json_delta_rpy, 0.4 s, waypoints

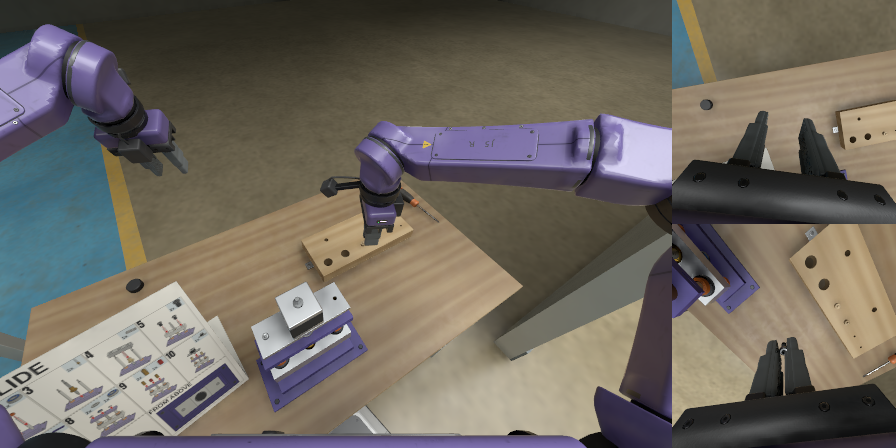R 459 -75 265, 1 0 -100, 100 7 1, 10. L 546 332 384, 34 6 -94, 17 -99 0, 38. Base. Head 0 50. Camera 127 0 701, 64 0 -77, 0 -100 0

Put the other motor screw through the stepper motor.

{"right": {"position": {"x": -91.2, "y": 49.2, "z": 38.1}, "rotation": {"roll": 0.0, "pitch": 0.2, "yaw": 25.3}, "grip": 0.00}, "left": {"position": {"x": -0.2, "y": 0.2, "z": 0.3}}, "base": {"forward": 0.1, "left": 0.0, "turn_left": 0.0}}
